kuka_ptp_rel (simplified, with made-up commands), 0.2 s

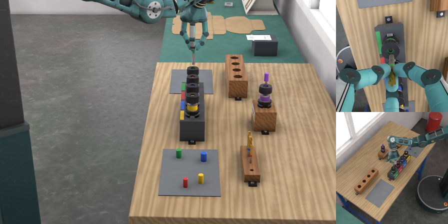R joints -1 56 50 42 -111 90, 625 81 226, 0 -1 -100, 27 -96 1, 4, tips 0 -11 152, 9 5 152, -8 5 152. Torso joints 796. Base. Camera -518 -1400 849, 52 74 -42, 82 -57 -1

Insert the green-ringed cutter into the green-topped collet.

PTP_REL {A1 -0.60, A2 1.40, A3 -4.05, A4 -0.88, A5 1.02, A6 -2.54}
GRIP(0.0)
